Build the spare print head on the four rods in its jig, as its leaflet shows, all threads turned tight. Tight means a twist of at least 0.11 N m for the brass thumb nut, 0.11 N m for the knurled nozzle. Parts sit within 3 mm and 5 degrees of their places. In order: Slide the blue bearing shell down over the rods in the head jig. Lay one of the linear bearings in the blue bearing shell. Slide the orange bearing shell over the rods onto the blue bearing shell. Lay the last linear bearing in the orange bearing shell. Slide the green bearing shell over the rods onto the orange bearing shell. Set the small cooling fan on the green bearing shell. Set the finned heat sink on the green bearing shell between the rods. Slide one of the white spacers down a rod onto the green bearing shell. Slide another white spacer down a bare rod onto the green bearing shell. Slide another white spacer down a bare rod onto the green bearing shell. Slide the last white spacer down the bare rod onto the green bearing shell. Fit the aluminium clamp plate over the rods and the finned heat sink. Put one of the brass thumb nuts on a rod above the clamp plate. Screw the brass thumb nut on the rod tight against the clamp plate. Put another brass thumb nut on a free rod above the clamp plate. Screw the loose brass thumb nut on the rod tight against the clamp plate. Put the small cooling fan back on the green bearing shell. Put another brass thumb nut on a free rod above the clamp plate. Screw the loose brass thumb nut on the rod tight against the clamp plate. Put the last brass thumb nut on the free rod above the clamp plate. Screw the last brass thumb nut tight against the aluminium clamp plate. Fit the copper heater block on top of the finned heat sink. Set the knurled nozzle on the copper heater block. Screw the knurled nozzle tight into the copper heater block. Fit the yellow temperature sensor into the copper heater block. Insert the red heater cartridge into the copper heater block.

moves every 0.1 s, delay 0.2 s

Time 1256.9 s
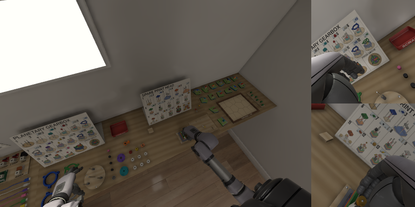C558 R555703307500600500447500585021t515529625i522565625m505565625r489541563l473538558e604644215 L405673242500600500546500411096t515512623i526395624m505394625r484394622l460398603e449649150 E472558

R501498501500448500500r500500501
R500499501499448501500
R500499501499449501500
R500501501499450501500
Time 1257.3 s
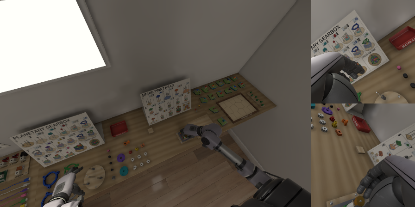C558 R556702308501600501406501533021t515529624i522565625m505565625r489540565l473538559e620636234 L405673242500600500546500411096t515512623i526395624m505394625r484394622l460398603e449649150 E472558

R500502500499456501500
R500501500499476500500
R500500500499492500500
hold
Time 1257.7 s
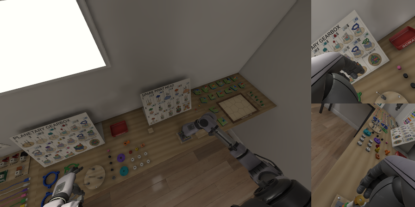C558 R556702308500600501407500464021t515529624i522565625m505565625r489540566l473538559e613639249 L405673243500600500546500411096t515512623i526395624m505394625r484394622l460398603e449649150 E472558

hold
R500500500
hold
Rt500502500i500497500m500498500
